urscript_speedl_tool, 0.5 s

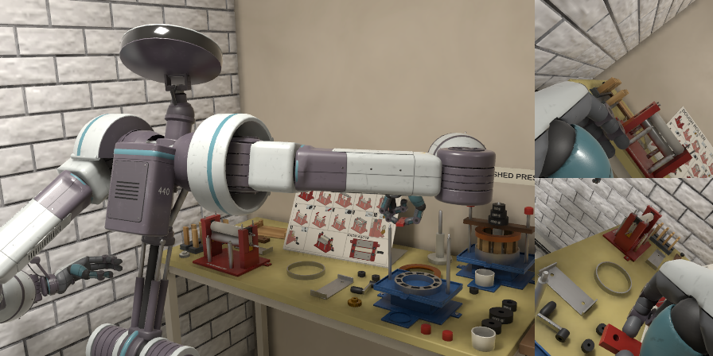R 385 481 1520, -3 100 1, -88 -3 47, 8, tips 24 37 133, 26 75 135, 9 56 78. L -522 592 1546, 100 4 -6, -6 3 -100, 60, tips 21 -18 153, 30 -98 155, 6 -98 155. Base. Camera 675, -1 20 98, 100 5 0

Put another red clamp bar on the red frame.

speedl(in_tool([0.034, 0.262, 0.000, 0.00, -0.01, 0.15]), a=5) # right
rq_move(255) # right
set_thumb([0.000, 0.000, 0.000]) # right
set_index([0.000, 0.000, 0.000]) # right
set_middle([0.000, 0.000, 0.000]) # right
speedl(in_tool([0.000, 0.000, 0.000, 0.00, 0.00, 0.00]), a=5) # left
rq_move(127) # left
set_thumb([0.000, 0.000, 0.000]) # left
set_index([0.000, 0.000, 0.000]) # left
set_middle([0.000, 0.000, 0.000]) # left
set_base([0.000, 0.000, 0.000])
